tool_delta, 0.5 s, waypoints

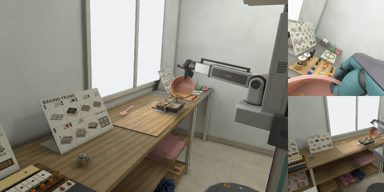R 410 297 1863, -7 93 37, 51 -29 81, 1, tips 16 45 120, 21 60 121, 5 62 121, -12 60 117, -28 65 108. Base. Camera 570, 1 25 97, 100 -4 0

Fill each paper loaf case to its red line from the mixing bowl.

R499504503506500502499t504521489i499486495m500493497r500497499l500500500 B500500500
